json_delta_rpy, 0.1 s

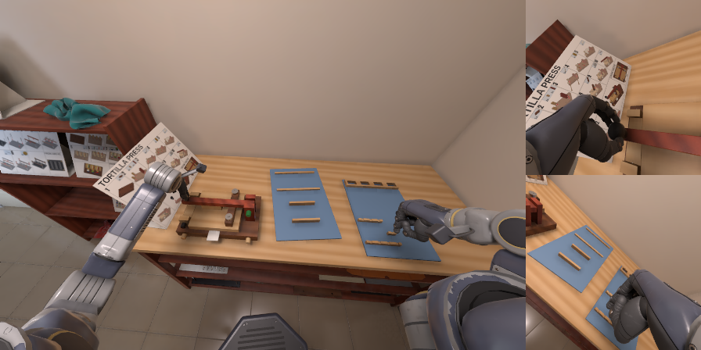R 304 -391 261, -1 0 -100, 100 1 -1, 0, tips 21 44 80, 17 48 124, 6 44 75, -10 40 66, -22 38 59. L 565 262 159, 0 0 -100, -90 -43 0, 24, tips 15 -28 123, 24 -66 124, 6 -67 125, -10 -40 63, -21 -39 57. Base. Camera 113 -8 702, 70 -6 -72, -9 -100 0

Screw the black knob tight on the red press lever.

{"left": {"position": {"x": -0.1, "y": 0.3, "z": 0.0}, "rotation": {"roll": 0.0, "pitch": 0.0, "yaw": -0.3}, "grip": 0.09, "little": {"little_x": -0.3, "little_y": -0.1, "little_z": -1.1}}}
